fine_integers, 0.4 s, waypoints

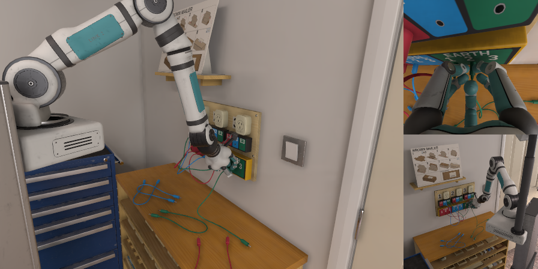R 604 -267 199, 72 -3 -69, -69 -17 -71, 23, tips 0 -18 147, 18 -6 147, 13 15 144, 12 -17 93, -12 -4 142. Camera -250 -697 593, 81 53 -26, 55 -84 2
60364,-26697,19863,-19176,16307,-8485,2297,0,-1788,14668,1759,-586,14680,1284,1499,14434,1241,-1675,9344,-1150,-383,14205

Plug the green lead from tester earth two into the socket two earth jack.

60282,-26691,19896,-19169,16292,-8519,2111,0,-1802,14674,1790,-544,14661,951,1300,14629,1250,-1682,9342,-1650,-583,14605
